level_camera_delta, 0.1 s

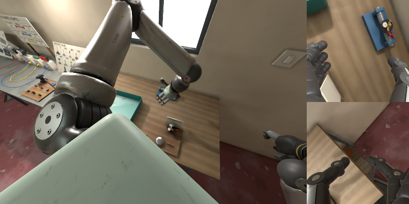R 498 446 123, 38 82 42, 45 24 -86, 30, tips 0 -25 145, 23 103 129, 0 23 147, -23 98 133. L 91 517 447, -13 89 44, 76 -20 62, 114, tips 0 67 145, 23 -63 147, 0 -65 147, -23 -61 147. Base. Head 42 52. Camera 700, 0 79 61, 100 0 0

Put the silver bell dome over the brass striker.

R500500500500500500499t500501500i500500500m500499500r500504496 L490502451491481490486t500490500i500504500m500506500r500503500 B500500500 E499500
